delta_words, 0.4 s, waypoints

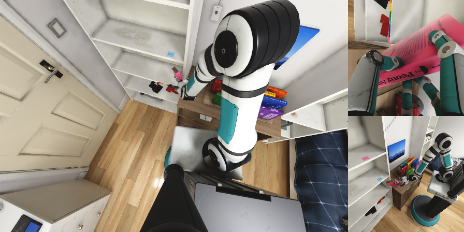R 64 698 512, -6 69 73, 88 -31 36, 25, tips 0 -23 144, 69 -23 152, 7 17 146, -9 17 147, -73 -24 151. Base. Camera 905, 0 93 36, 100 0 0

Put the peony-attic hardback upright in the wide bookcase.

R left 60 down 59 away 1 tipaway 17 cw 15 tipleft 14 close 15t500524485i489514501m492474484r510475483l513515502 B500500500
